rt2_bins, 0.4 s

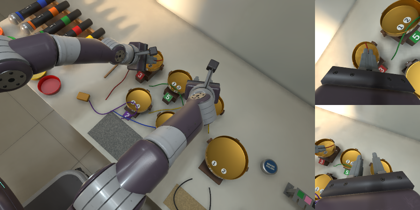R 785 -101 186, 70 32 -64, 55 -81 21, 30. L 759 110 107, 70 -12 -70, -63 -57 -53, 2. Camera 401 -199 749, 34 22 -91, 71 -69 10

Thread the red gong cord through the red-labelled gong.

0 128 128 128 128 128 128 173 127 133 135 82 118 102 255
